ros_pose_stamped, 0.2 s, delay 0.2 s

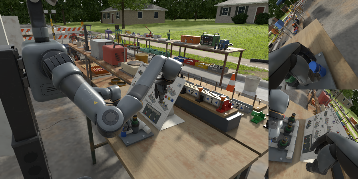R 524 -299 277, 0 0 -100, 42 91 0, 37, tips 16 20 123, 26 74 124, 6 74 125, -13 40 66. L 367 -169 71, 2 -1 -100, -13 99 -1, 35, tips 16 -21 123, 26 -72 124, 6 -72 124, -14 -43 57. Base. Camera -14 -903 665, 49 78 -39, 85 -53 0
right_pose: {position: {x: 0.5241, y: -0.2993, z: 0.2766}, orientation: {x: -0.217, y: -0.976, z: -0.001, w: 0.003}}
right_gripper: {position: 0.0374}
right_thumb: {thumb_x: 0.0164, thumb_y: 0.0199, thumb_z: 0.1234}
right_index: {index_x: 0.0260, index_y: 0.0736, index_z: 0.1243}
right_middle: {middle_x: 0.0056, middle_y: 0.0740, middle_z: 0.1248}
right_ring: {ring_x: -0.0131, ring_y: 0.0403, ring_z: 0.0664}
left_pose: {position: {x: 0.3674, y: -0.1691, z: 0.0710}, orientation: {x: -0.067, y: 0.998, z: -0.006, w: 0.009}}
left_gripper: {position: 0.0348}
left_thumb: {thumb_x: 0.0163, thumb_y: -0.0209, thumb_z: 0.1234}
left_index: {index_x: 0.0258, index_y: -0.0720, index_z: 0.1243}
left_middle: {middle_x: 0.0056, middle_y: -0.0724, middle_z: 0.1243}
left_ring: {ring_x: -0.0135, ring_y: -0.0427, ring_z: 0.0565}
base: {forward: 0.0000, left: 0.0000, turn_left: 0.000}

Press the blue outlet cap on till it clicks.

right_pose: {position: {x: 0.5242, y: -0.2991, z: 0.2766}, orientation: {x: -0.217, y: -0.976, z: 0.000, w: 0.003}}
right_gripper: {position: 0.0376}
right_thumb: {thumb_x: 0.0156, thumb_y: 0.0198, thumb_z: 0.1233}
right_index: {index_x: 0.0260, index_y: 0.0740, index_z: 0.1251}
right_middle: {middle_x: 0.0056, middle_y: 0.0739, middle_z: 0.1248}
right_ring: {ring_x: -0.0132, ring_y: 0.0406, ring_z: 0.0664}
left_pose: {position: {x: 0.3709, y: -0.1712, z: 0.0947}, orientation: {x: -0.060, y: 0.998, z: -0.007, w: -0.002}}
left_gripper: {position: 0.0361}
left_thumb: {thumb_x: 0.0163, thumb_y: -0.0201, thumb_z: 0.1234}
left_index: {index_x: 0.0256, index_y: -0.0726, index_z: 0.1243}
left_middle: {middle_x: 0.0056, middle_y: -0.0730, middle_z: 0.1243}
left_ring: {ring_x: -0.0133, ring_y: -0.0402, ring_z: 0.0656}
